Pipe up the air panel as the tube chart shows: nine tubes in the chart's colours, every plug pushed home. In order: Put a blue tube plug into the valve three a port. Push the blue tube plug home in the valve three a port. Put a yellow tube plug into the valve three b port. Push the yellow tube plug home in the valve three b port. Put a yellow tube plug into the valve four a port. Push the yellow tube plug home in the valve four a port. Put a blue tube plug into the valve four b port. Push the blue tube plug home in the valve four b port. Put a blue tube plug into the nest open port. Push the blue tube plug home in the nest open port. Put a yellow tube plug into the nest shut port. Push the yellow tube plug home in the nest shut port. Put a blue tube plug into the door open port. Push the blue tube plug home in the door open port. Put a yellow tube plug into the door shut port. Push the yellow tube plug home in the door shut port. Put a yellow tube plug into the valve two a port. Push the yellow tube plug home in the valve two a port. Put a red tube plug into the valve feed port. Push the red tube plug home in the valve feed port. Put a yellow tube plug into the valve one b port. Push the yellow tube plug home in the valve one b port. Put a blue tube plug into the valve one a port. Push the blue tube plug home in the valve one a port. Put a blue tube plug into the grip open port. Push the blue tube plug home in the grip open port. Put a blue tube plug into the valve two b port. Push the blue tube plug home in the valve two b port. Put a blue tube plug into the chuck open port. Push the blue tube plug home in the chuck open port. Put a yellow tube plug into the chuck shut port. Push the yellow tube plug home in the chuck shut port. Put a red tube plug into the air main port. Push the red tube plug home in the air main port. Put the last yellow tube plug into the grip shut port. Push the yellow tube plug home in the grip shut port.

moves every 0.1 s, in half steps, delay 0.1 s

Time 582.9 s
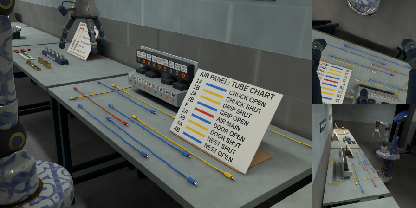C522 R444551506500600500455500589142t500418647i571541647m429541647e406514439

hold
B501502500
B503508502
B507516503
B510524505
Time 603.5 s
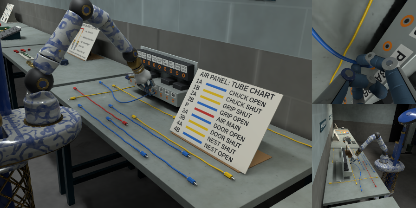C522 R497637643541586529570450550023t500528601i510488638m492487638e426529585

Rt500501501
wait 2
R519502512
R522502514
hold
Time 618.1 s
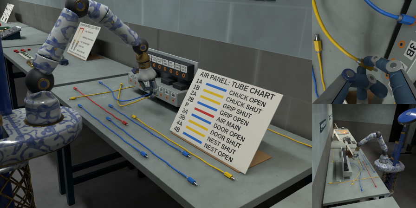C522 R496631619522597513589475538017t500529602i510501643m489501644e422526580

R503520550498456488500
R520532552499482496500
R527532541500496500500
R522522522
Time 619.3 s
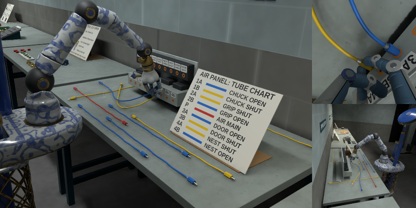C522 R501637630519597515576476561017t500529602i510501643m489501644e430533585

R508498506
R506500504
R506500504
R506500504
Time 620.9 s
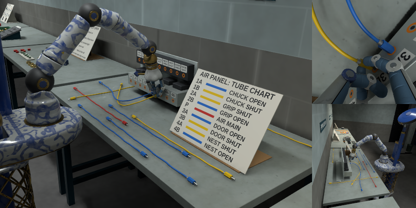C522 R503636632515598514575479563017t500529602i510501643m489500644e433535587

R508498504
R508498506
R509500507
R508500506502500499500
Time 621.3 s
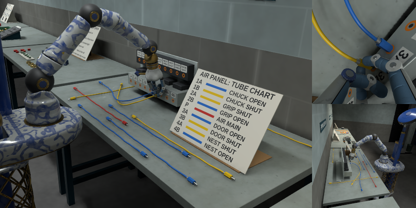C522 R504636633515598514575479563017t500529602i510499643m489499643e434536587

R503500501507502491500
R499500498514506480500
R495500498517508475500
R495500498516506478500
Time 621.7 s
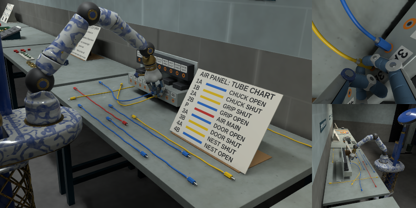C522 R504636633526594521574467559018t500529602i511499643m489499643e430533585

R497498497510504486500
hold
hold
Ri499503498m501503498
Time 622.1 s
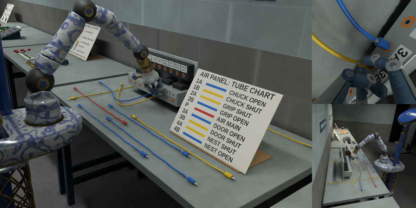C522 R504636633532592524573460556018t500529602i511499643m489499643e429531584

Ri509505499m491505499
R500498500
Rt500500501i509505499m491505499
Ri505506502m495506502
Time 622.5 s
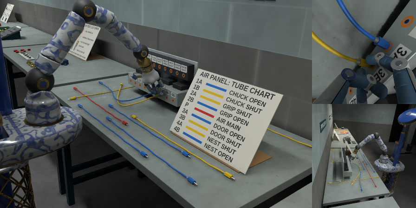C522 R504636633532592524573460556027t500529602i517503642m482503642e428531583

Ri500505504m500505504
Ri497503504m503503504
Rt500499499i496501503m504502503
Rt500499498i497501501
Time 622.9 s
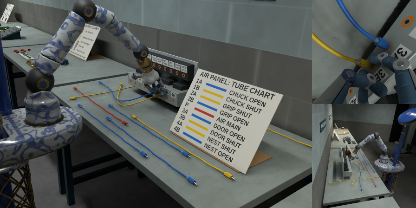C522 R504636633532592524573460556030t500529602i518509646m482509646e428531583

hold
hold
R489504493506502494500
R481506488510504486500t500500501
R478506484510504486500t500501502
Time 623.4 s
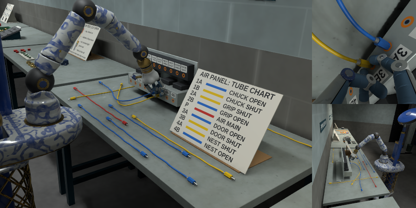C522 R504636633534591525572458555029t500528601i517510646m483510647e428530583

R483506489509504489500
R491504493
hold
hold
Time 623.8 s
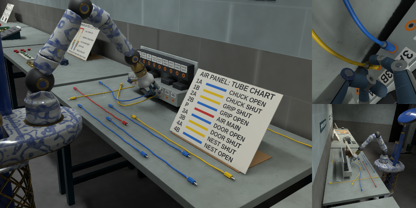C522 R500637630542586530570449550029t500529603i517510646m483510647e425527580

hold
R500500500i486492496m515492495
Ri485491494m516491494
Ri485491494m515491493
Ri483492490m517492490
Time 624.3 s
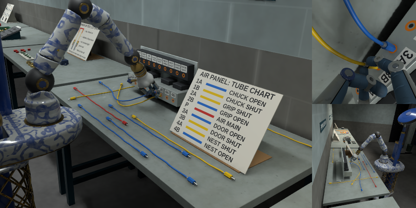C522 R500637630542586530570449550019t500529603i511504645m490504645e425527580

Ri482494489m519493488
Rm518495489
Rt500499499i484497490
Rt500499498
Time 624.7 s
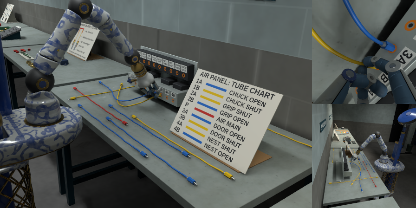C522 R501637631542586530570449550016t500529603i509501644m491501644e425527580

hold
hold
hold
R506502504
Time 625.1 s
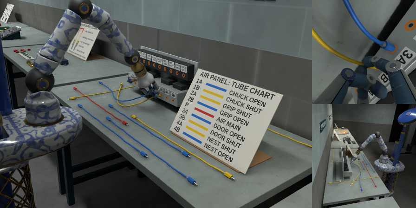C522 R501637631542586530570449550015t500528601i509502644m491501644e425527580

R511502509
R517500511
R520500514
R522500516t500501502
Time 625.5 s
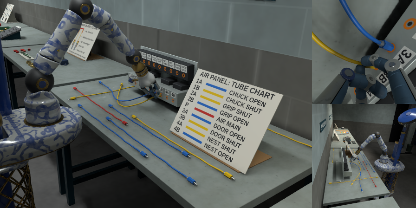C522 R502637632541586530570449550016t500528601i510496641m491495642e426528581

R522500516t500501500i485505494m516504493
R523502517501500497500t500500499i486508496m515507495
R525502517i484508495m517507494
Rm517508495
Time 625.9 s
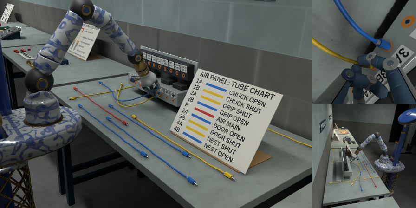C522 R504637633541586529570450550023t500528600i510488638m491488638e427530582

Rt500500501
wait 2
R520502514
R520500514
R520500514
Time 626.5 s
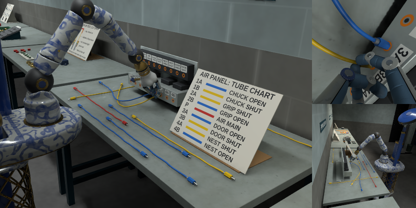C522 R504637633541586529570450550025t500528601i510486637m492486637e428530583

hold
hold
R522500514
R522500516
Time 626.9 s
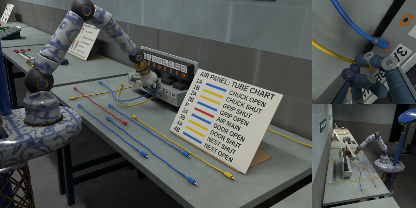C522 R504637633541587529570450550025t500528601i510486637m492486637e428530583

hold
R517502511
hold
hold
R501506502
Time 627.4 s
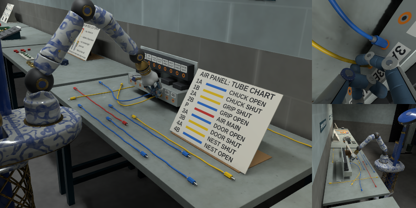C522 R505636634541586529570450550024t500528601i510487637m492486637e428530583

R489508493
R484510491
R489508493
R494506496
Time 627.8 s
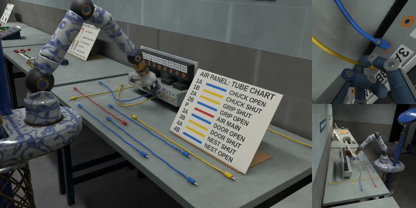C522 R503637632542586530570449550016t500528601i509495641m492495641e427529582

R497504499
hold
hold
Rt500500501i504503500m497503500
Ri509505499m491505499
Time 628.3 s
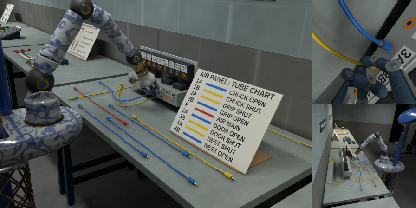C522 R502637632542586530570449550015t500528601i509499642m492499642e426528581

hold
Ri509504498m491504498
Rt500500499i506505503m492506503
Rt500500498i501505504m497505504
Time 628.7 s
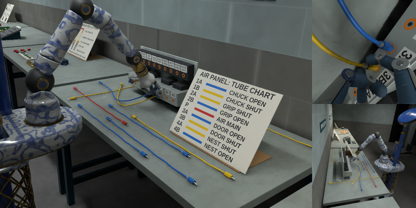C522 R502638632542586530570449550026t500528602i517504641m484503641e426529581

Ri497503504m502504504
Ri497502503m504502503
Rt500500501i497501502
hold
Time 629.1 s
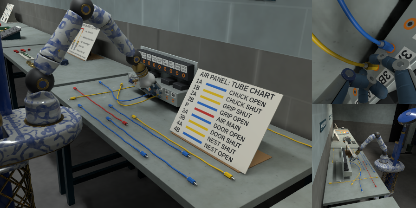C522 R502638632542586530570449550029t500528600i518509646m482509646e426529581

Rt500500502
hold
R499496498
R494484496
R487470488500498500500
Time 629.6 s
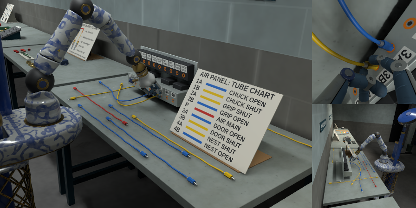C522 R502636632542586530570448550028t500528603i516509647m483509646e425528581

R476464472497490503500
R469464460494478506500
R470476457493462509500
R475488460493448511500
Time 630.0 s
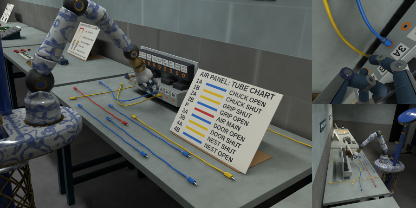C522 R497630626537587532565452559028t500528603i516509647m483509646e422524574

R477496457493442511500
R473498452497440510500
R470500449501440510500e518508441
R472502448503440509500e519512445
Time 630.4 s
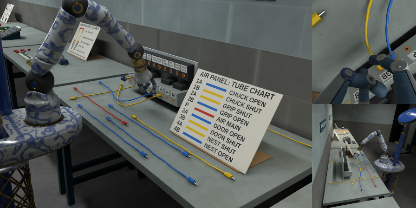C522 R490629615514591540535458584028t500528603i516509647m483509646e426524556

R474504454506440506500
R475510458508440506500
R478518461513440506500
R479526463515442506500
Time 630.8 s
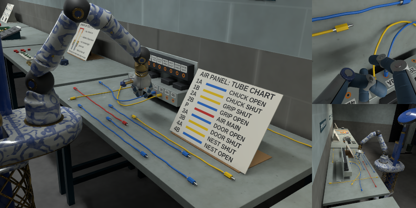C522 R485631607495589545503455589028t500528603i516509647m483509646e429527548

R481536462518444504500
R480544467522446503500
R484548474522450501500
R490544482521458499500
